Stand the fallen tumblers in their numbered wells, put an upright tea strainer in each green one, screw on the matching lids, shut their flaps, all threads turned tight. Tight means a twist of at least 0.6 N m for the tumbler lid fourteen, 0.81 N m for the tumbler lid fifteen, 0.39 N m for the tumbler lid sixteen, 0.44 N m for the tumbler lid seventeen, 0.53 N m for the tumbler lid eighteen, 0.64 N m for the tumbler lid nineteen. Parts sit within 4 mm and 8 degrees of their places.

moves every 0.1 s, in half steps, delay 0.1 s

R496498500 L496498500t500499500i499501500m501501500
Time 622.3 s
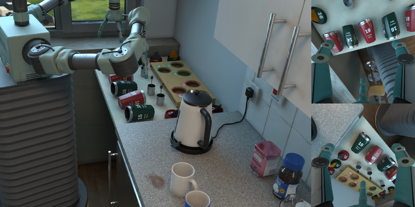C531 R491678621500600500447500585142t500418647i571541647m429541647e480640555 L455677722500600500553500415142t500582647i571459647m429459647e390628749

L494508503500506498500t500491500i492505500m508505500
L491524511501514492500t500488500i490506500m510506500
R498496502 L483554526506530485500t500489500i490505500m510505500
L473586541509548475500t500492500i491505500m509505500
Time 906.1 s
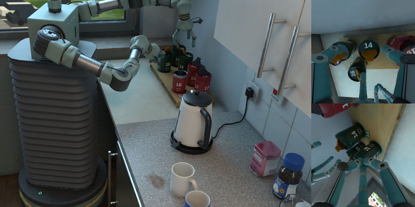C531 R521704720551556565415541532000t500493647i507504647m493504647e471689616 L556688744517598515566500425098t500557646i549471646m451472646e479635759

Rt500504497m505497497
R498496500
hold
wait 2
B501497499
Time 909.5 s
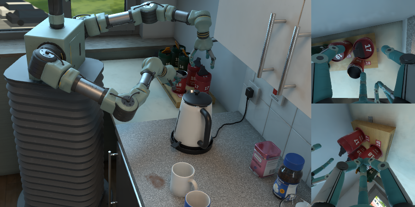C531 R544708655556556561417541538000t500493647i506504647m493504647e481691558 L575689676518597513560500420098t500557646i549471646m451472646e500635698

R600586522 L496516504
R604590526
R590580537
R568564542
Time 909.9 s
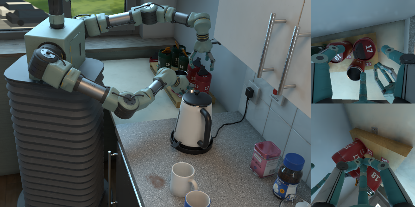C531 R562724661555557561417541538000t500493647i506504647m493504647e482695572 L575692677518598513561500420098t500557646i549471646m451472646e500636699

R537536532
hold
R500498502 L494498497
hold
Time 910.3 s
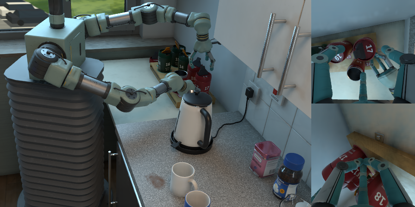C531 R567729665556556561417541538000t500493647i506504647m493504647e482695581 L575692677518598513561500420098t500557646i549471646m451472646e500636699

hold
hold
hold
R494496499 L494496501
L494496501
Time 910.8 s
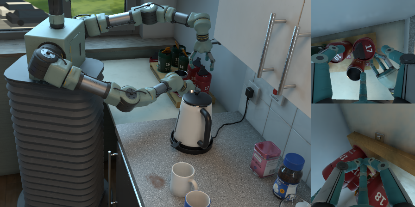C531 R567729665556556561417541538000t500493647i506504647m493504647e482694581 L575692677518598513561500420098t500557646i549471646m451472646e500636699

hold
R494496497
L496498498
Rm505497497
hold
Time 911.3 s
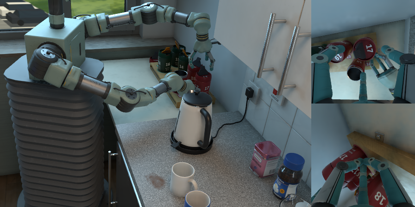C531 R567729665556556561417541538000t500493647i506504647m493504647e482695581 L575692677518598513561500420098t500557646i549471646m451472646e500636699

L496500500
L496508500
L498522500
L502536500
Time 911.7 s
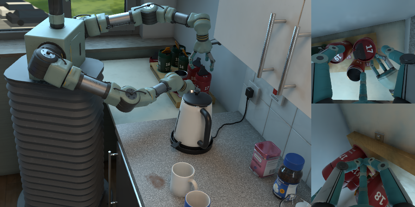C531 R567729665556556561417541538000t500493647i506504647m493504647e482695581 L575694677518597513561500420098t500557646i549471646m451472646e500637700

L504546500
L504548502
L502546502t500494500i495503500m505503500
L502542504
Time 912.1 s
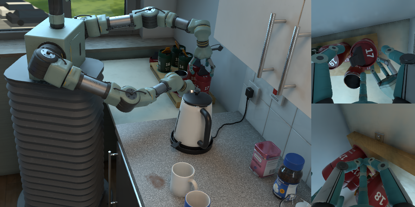C531 R567729665556556561417541538000t500493647i506504647m493504647e482695581 L577703678518598513561500420096t500556646i549472646m451472646e501643699

L500534502m505503500
R498496500 L500524502t500497500i495503500m505503500
R502496504 L498512500t500496500m505503500
R509496511 Lt500495500i495503500m500500501
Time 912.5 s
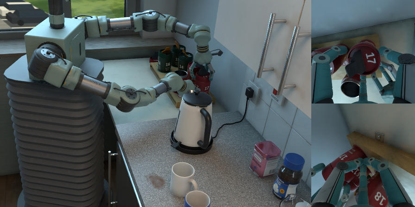C531 R567729665556556561417541538000t500493647i506504647m493504647e482694582 L577708678518598513561500420083t500550646i543475646m457475646e502646699

R514496518 L498500500t500500501i496503500
R520496522 L498502500i496503500
R517496524 L498504500t500494500i494503500m508504500
R512496517 L496506498t500481496i480511495m523513495
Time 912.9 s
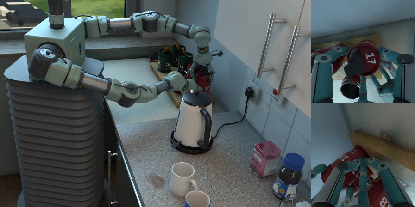C531 R571729668556557560417541538000t500495646i507505647m495506646e482691589 L578709679518597514561500420082t500550647i540477646m457475647e502647699

R506494521t500512494i483490489m515489490 Lt500470492i466519488m535520488
Rt500521486i471483476m525482478 Lt500468491i461523484m537523486
Rt500525482i466479468m530478470
hold
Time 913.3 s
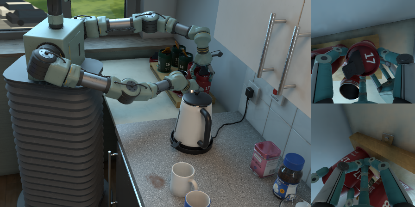C531 R572729668556557560417541539000t500498644i507505647m497507645e482690591 L578709678518597514561500421077t500546646i540476646m460475646e502647698

Ri466480468m530477471 Li462524484
hold
R500494520t500523484
R502494518
R504494517
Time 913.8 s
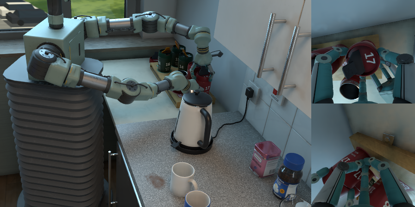C531 R572729668556557560417541539000t500499643i507504647m498508645e482690592 L578709678518597514561500421077t500546646i540476646m460476646e502647698

R506494515
R506494515
hold
hold
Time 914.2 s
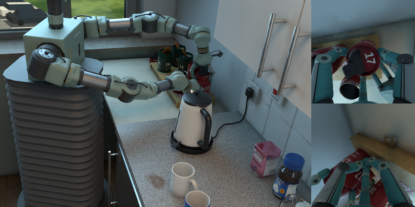C531 R573729667556557561417541538000t500500643i508505647m500510645e482689593 L578709678518597514561500421077t500546646i539476646m459476646e502647698

hold
L498506502500508500500
R500494518m527474472 L496508502500514500500
L496512502500526500500
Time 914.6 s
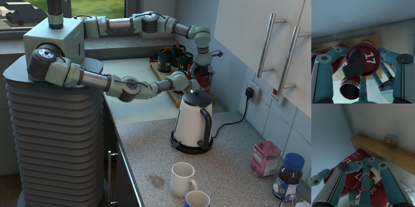C531 R573729667556557561417541538000t500500643i508505647m500510644e482689593 L578709678518597514559500419077t500546646i539476646m459477646e502647698

L496514502500534500500i464525484m537521486
L496514502500542502500
R502494518 L496514502500544502500
L498514502498540502500
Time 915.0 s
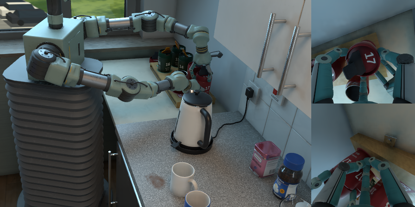C531 R573729667556557561417541538000t500501643i508505647m500511645e482689593 L578709678521597510541500409077t500547646i538475646m458477646e501647702

L500500504500498500500i465527484m538519486
Ri465479468
L500502502
hold
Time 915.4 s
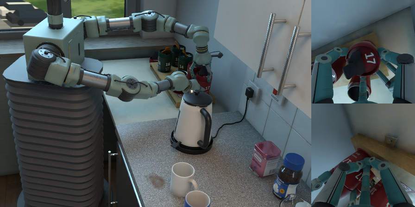C531 R574729667556557561417541538000t500501643i508505647m500511644e482689594 L578709678520597510543500410077t500546646i539477646m459476646e502647701

hold
R496492514m528477472 L498500502t500472493i467522487m534519489
R491488507t500504498i477487484m515482487 Lt500487498i485511497m516509497
R481484492t500506496i480488486m511483490 L496498500t500501500i500500501m500500501
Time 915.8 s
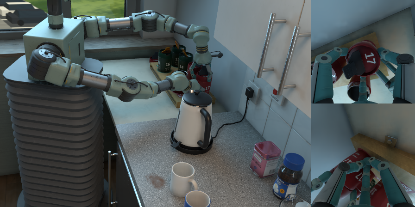C531 R574729667556557561417541538000t500500643i508505647m500511645e483689592 L578709679520597510543500410078t500547646i539476646m459476646e501647702

R469478476t500516488i469482473m522477477 Lt500502500i501500500m499499500
R462476461t500523483i465481468m527476472 Lt500503500i502499500m498499500
R459478451 L496498500t500503500i503498500m497498500
R467482458 Lt500508500i508495500m493496500
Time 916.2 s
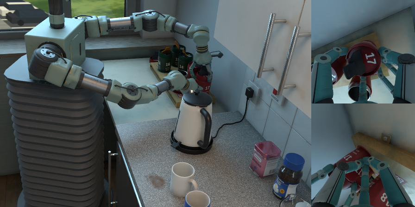C531 R569725663556556561417541538000t500497644i508501647m500507644e483692579 L578709679520597510542500409084t500551646i542475647m456474646e501647702

R475486471m525478473 L494494497i507496500m492495500
L494486497t500505500m496497500
L492472499t500500501i502500500m500501500
Rt500518487i471487476m519481480 L490450499t500499500m502501500
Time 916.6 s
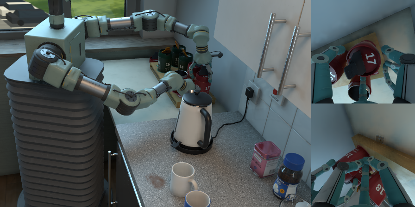C531 R566724659556556561417541538000t500497644i508501647m500507644e482693573 L578707679521597510542500409098t500557646i548471647m450471646e501645702

Rt500512492i478491484m512485487 L486432496
Rt500505496i485496491m505489494 L478418499
Rt500499499i494501497m497494499 L461416504500498500500
Rt500499500i495501498m496495500 L431424518498490502500
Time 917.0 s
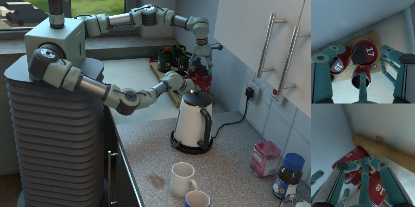C531 R566724659556556561417541538000t500494645i509502647m498507645e482693573 L575695679521597510542500409096t500556646i549472647m451472646e499637705

Ri495501498 L405436537494482501500
Rm499496499 L394454566492472501500
L397470591490464503500
Rt500500501i497501500m499497501 L408484614489460505500
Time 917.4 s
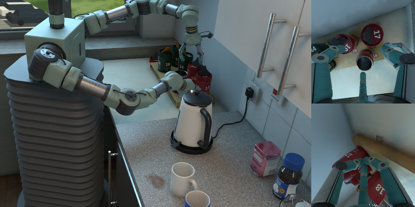C531 R566724659556556561417541538000t500493645i509503647m495505645e482693573 L558686689519598509555496417096t500556646i549472647m451472646e489630725

Rm498497501 L419494628489458505500
Rt500501501m499497501 L424498634491456505500
Rt500499499i497500498m499498499 L426498636491456505500
Rt500502498i495498497m503497498 L424496636491456505500
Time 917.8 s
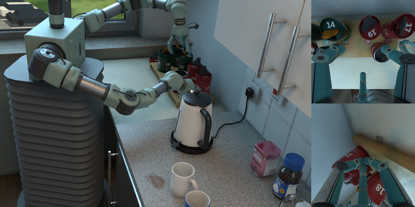C531 R566724659556556561417541538001t500492647i507505648m493504647e482693573 L544685713515599507575493435096t500556646i549472647m451471646e475632745

Ri495497497m503497497 L424496636492456503500
Rt500506497i492496496m506495496 L426496636492456503500
Rt500503499i495498498m503497498 L428500635493458505500
L432508633493458505500
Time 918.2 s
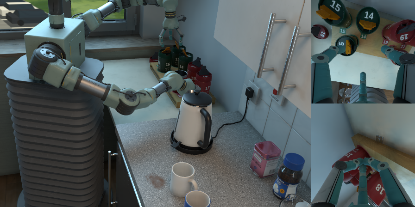C531 R566724659556556561417541538000t500492646i506504647m493503646e482693573 L531685738511599504590492458096t500556646i549472647m451471646e459637760

L439520628495458506500
Rm503498498 L448540623495456506500
L458558620495456506500
L469580615495456506500
